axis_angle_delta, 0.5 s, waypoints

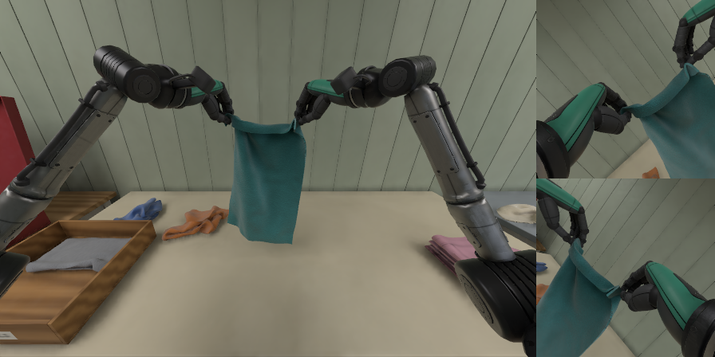R 636 -83 456, 55 34 -76, 64 41 65, 0, tips 14 47 121, 18 58 126, 4 49 121, -13 51 122, -28 52 109. L 635 103 457, 60 -24 -76, -70 28 -65, 0, tips 17 -48 120, 16 -63 126, 4 -54 125, -13 -51 122, -28 -53 109. Base. Head 0 15. Camera 165 0 505, 92 0 -40, 0 -100 0

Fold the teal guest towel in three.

right position: 0.0 0.0 0.0; thumb: 0.6 2.8 -1.7; index: 0.1 -2.3 -1.0; middle: 0.1 -0.2 -0.1; ring: 0.0 0.1 0.0; little: 0.0 0.0 0.0
left position: 0.0 0.0 0.0; rotation: -0.55 -0.02 0.84 0.1; thumb: 0.3 -2.4 -1.4; index: 0.3 2.5 -1.0; middle: 0.0 0.8 -0.5; ring: 0.0 0.0 0.0; little: 0.0 0.0 0.0
base: 0.0 0.0 0.0
head: 0.0 6.7
